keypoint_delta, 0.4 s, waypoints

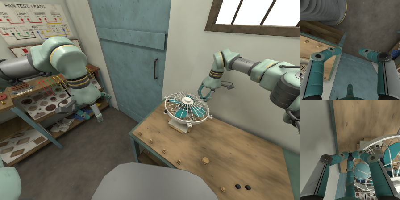R 345 396 489, 0 100 0, -92 0 -39, 12, tips 0 -12 146, 13 7 146, -12 8 146. L -229 323 286, 0 100 0, -97 0 -26, 102, tips 0 34 146, 29 -17 146, -95 -55 130. Base. Camera 592, 0 64 77, 100 0 0

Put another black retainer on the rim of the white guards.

R498492499513499505491500496t500493500i504503500m496503500 L500500500496500499505500501t500500500i499500500m500500500 B500500501
